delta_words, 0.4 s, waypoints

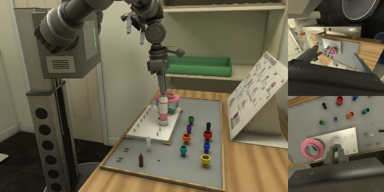R 68 267 795, 13 99 -5, -31 0 -95, 12. L -47 109 1209, -7 80 -59, 53 53 66, 110. Base. Camera 440, -1 35 94, 100 2 0

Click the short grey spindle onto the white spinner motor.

R down 6 close 5 B500500500
